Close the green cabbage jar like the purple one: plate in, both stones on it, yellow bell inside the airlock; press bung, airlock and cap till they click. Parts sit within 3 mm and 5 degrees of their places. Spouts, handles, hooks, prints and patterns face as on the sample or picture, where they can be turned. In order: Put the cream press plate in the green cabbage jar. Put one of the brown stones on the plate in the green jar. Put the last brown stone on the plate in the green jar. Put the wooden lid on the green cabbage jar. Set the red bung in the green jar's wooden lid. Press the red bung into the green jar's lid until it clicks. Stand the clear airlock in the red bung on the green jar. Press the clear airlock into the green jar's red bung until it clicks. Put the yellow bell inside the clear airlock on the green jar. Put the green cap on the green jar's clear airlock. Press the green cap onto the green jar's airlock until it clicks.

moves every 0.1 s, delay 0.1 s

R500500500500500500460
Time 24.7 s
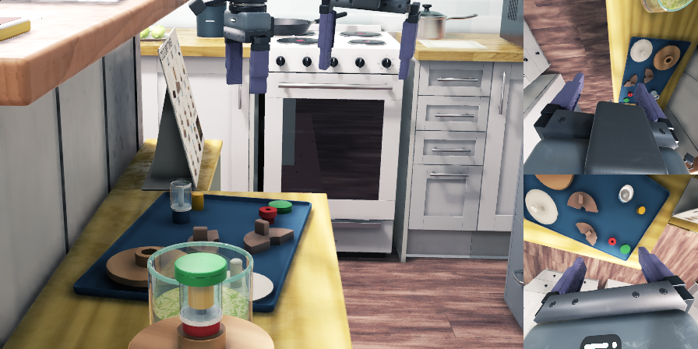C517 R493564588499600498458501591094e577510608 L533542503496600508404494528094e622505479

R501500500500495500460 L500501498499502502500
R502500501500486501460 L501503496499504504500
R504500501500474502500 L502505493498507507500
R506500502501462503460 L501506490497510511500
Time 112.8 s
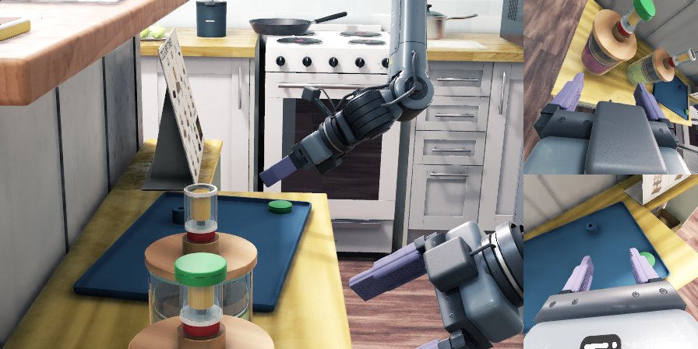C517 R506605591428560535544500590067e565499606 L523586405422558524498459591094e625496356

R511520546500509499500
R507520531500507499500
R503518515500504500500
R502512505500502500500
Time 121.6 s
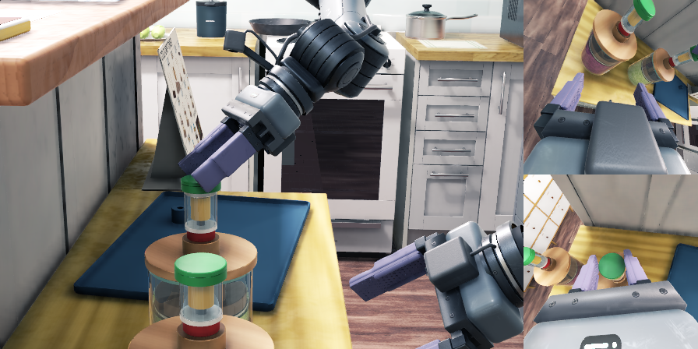C517 R480568465427561468461502592046e530518568 L523586405422558524498459591094e625496356

R500504499
hold
hold
R500500500
hold
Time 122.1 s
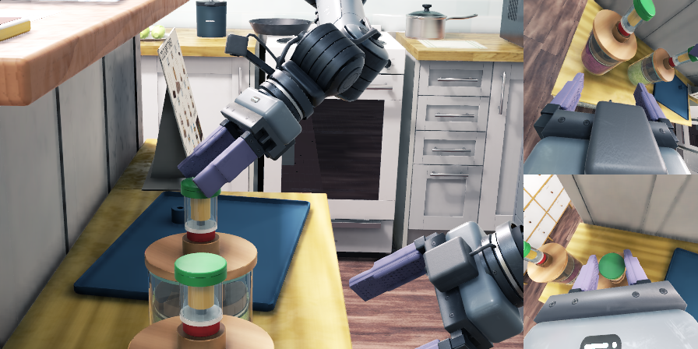C517 R480569465427561468460500591046e529518567 L523586405422558524498459591094e625496356

R500500500500500500510
R500500500500500500509
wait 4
R500499500
R501492501
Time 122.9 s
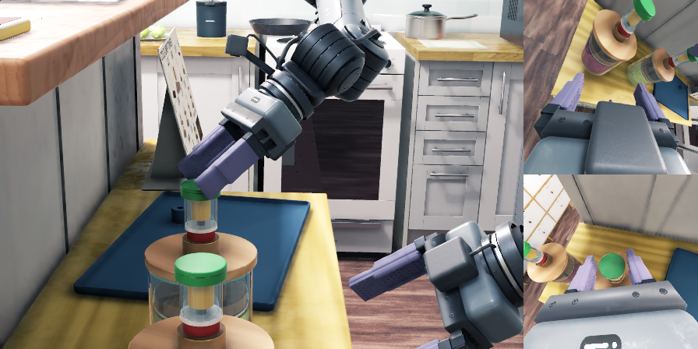C517 R480569464427561468460500591055e529518567 L523586405422558524498459591094e625496356

R502486501
R501490501
hold
hold
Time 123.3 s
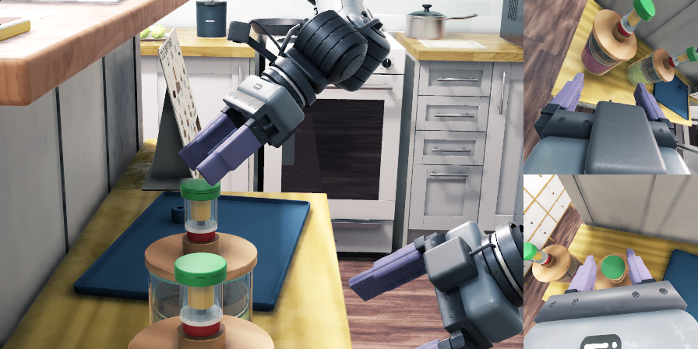C517 R480565465428561468460500591055e529517568 L523586405422558524498459591094e625496356

R500500500500500500471
hold
hold
hold
hold
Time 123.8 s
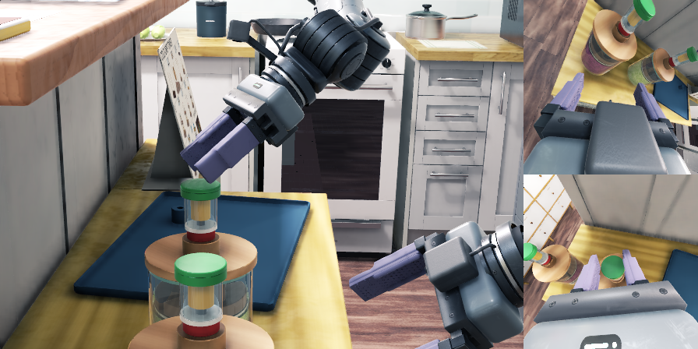C517 R480565465428561468460500591035e529517568 L523586405422558524498459591094e625496356

hold
R500501500
R500503500
R500506500
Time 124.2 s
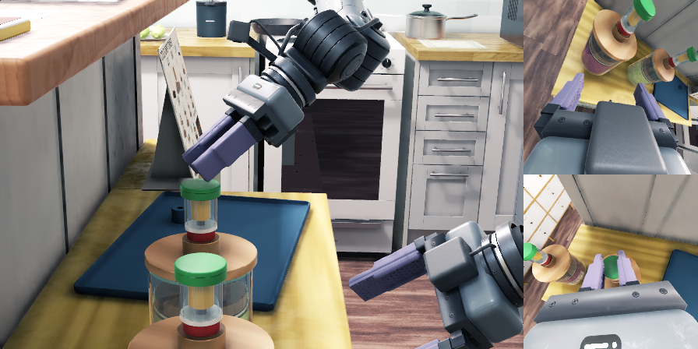C517 R480565465428561468460500591026e529517568 L523586405422558524498459591094e625496356

R501508501
R503509501501499499500
R504511502501499497500
R505515503502500497500
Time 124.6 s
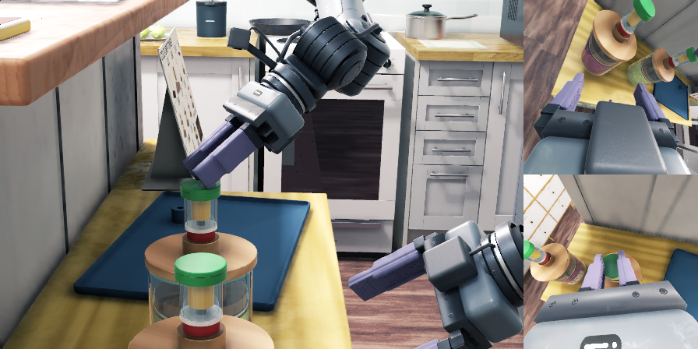C517 R480567465428561467459500591026e529517568 L523586405422557524498459591094e625496356

R506519503502500497500
R506521503503500496500
R507522505
hold
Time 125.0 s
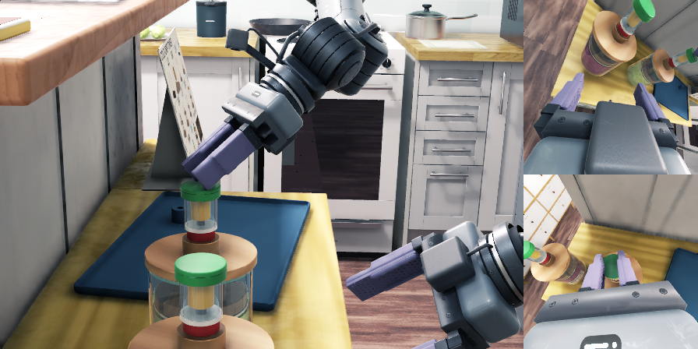C517 R480567465428561467459501591026e530517568 L522586405422557524498459591094e625496356

R506516504502500497500
R503510502502500498500
R501504501501500499500
R499499500501500500500
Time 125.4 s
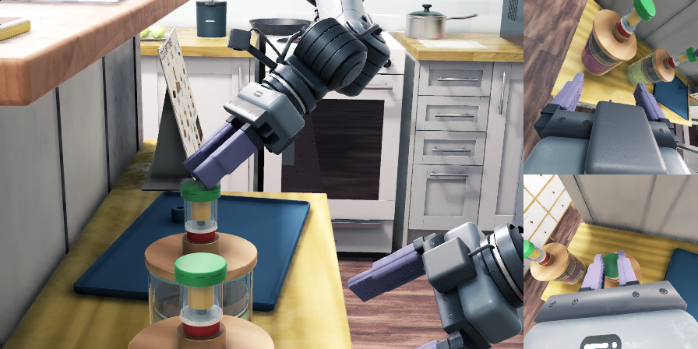C517 R481567465428561467459500591026e529517568 L523586405422558524498459591094e625496356

R499498500
R500498499500500500500
hold
R500500500
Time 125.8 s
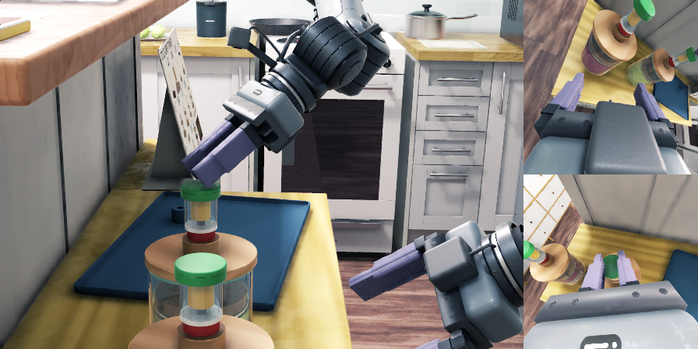C517 R480567465427561467459500591026e529517568 L523586405422558524498459591094e625496356

hold
hold
hold
Re488490499
Re475479498
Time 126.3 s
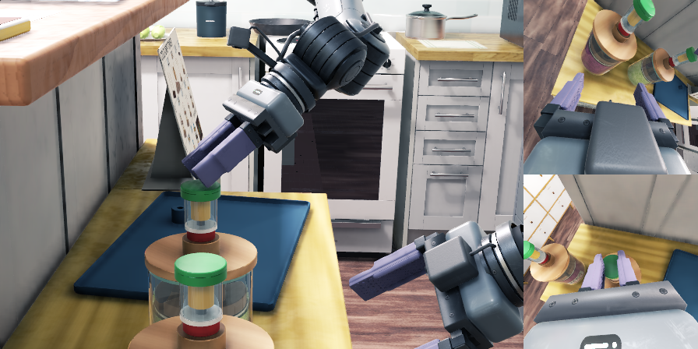C517 R480567465427561467459500591026e529517568 L523586405422558524498459591094e625496356

Re471474496
Re472473494
Re474473493
Re476473491
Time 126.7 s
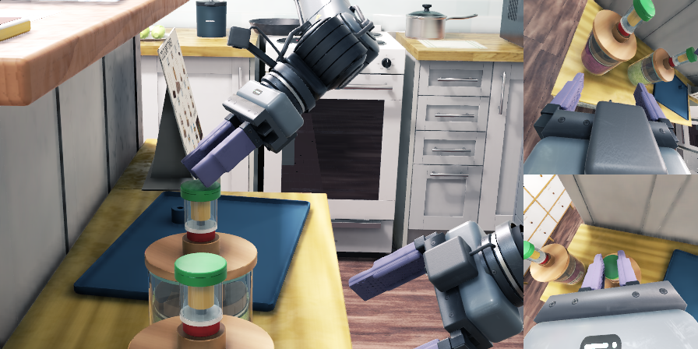C517 R480567465427560467459500591026e517506566 L523586405422558524498459591094e625496356

Re478473490
Re480474489
Re483476488
Re484476487
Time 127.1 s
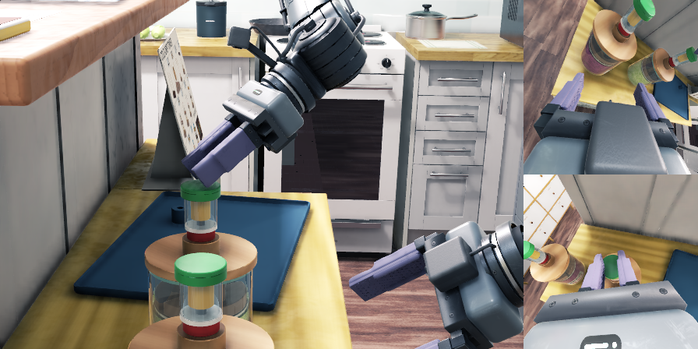C517 R480567465427560467459500591026e506494561 L523586405422558524498459591094e625496356

Re485476486
Re487478485
Re489479485
Re490479483
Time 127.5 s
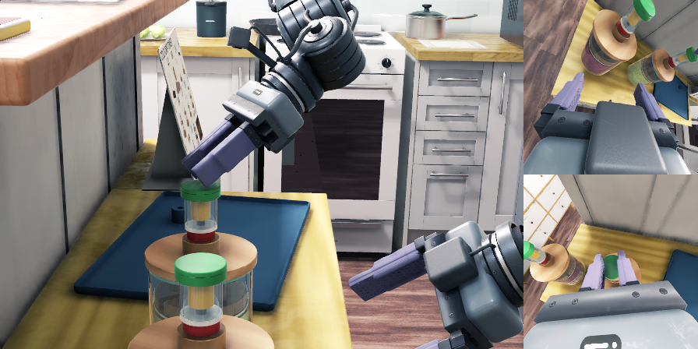C517 R480567465427560467459500591026e498480552 L523586405422558524498459591094e625496356

Re492482483
Re493483482
R500500500e493481481
Re494482480
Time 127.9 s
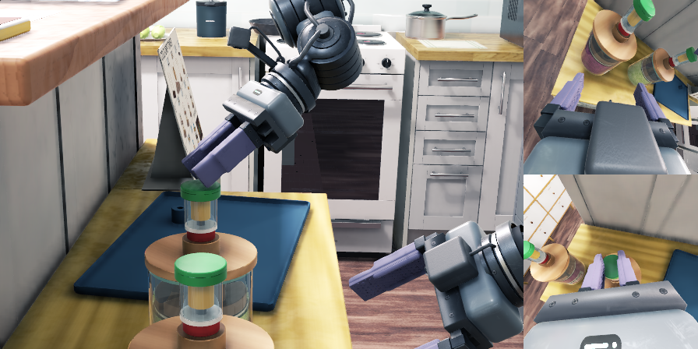C517 R480567465427560467459500591026e495473546 L523586405422558524498459591094e625496356

Re496484479
Re497485478
Re497484476
Re499485474
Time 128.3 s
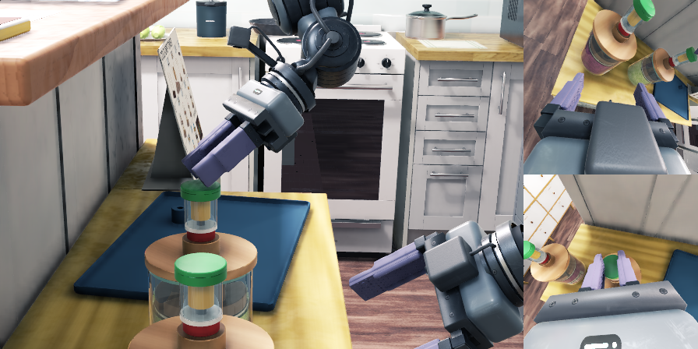C517 R480567465427561467459500591026e493463533 L523586405422558524498459591094e625496356

Re499485473
Re502486471
R503497501500501500540e502490479
R510491504500501500540e500497499
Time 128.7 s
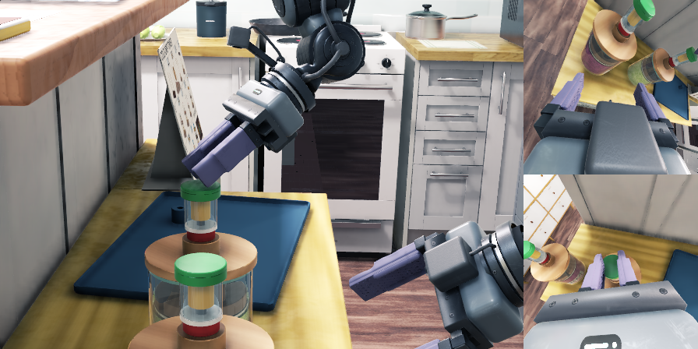C517 R480567465428561467459500591026e494458523 L523586405422558524498459591094e625496356

R519485508500500500540e498504520
R526480512500500500540e497515540
R531475513500500500540e500530555
R532474513500500500540e509549565
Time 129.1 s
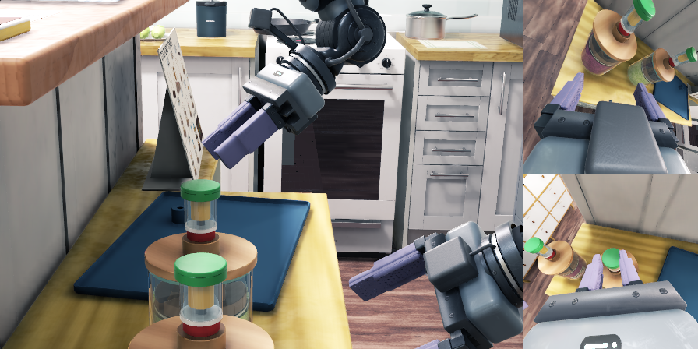C517 R488560468427561467459500591039e493459530 L523586405422558524498459591094e625496356

R527477512500500500527e519558563
R519483509e522548548
R512489506e516529528
Re507512511
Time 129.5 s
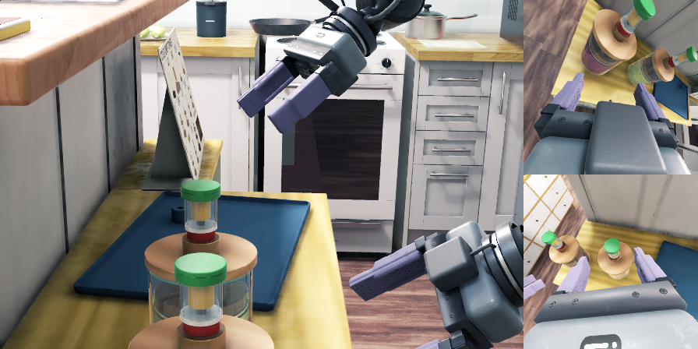C517 R500550473428561467459500591080e499481556 L523586405422558524498459591094e625496356

hold
hold
hold
hold
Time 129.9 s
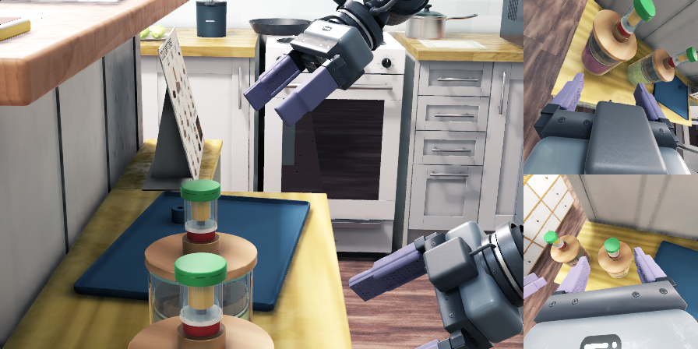C517 R501549474428561467459500591080e501484559 L523586405422558524498459591094e625496356

hold
hold
hold
hold
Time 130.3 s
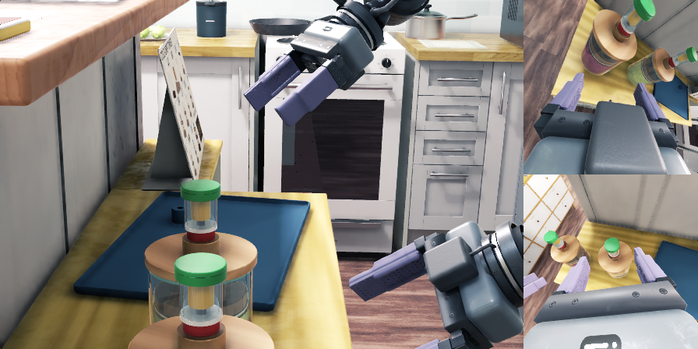C517 R501549474428561467459500591080e501484559 L523586405422558524498459591094e625496356

hold
hold
hold
hold
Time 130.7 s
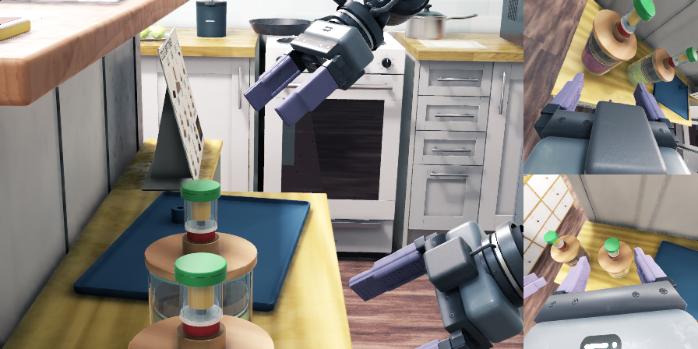C517 R501549474428561467459500591080e501484559 L523586405422558524498459591094e625496356

done
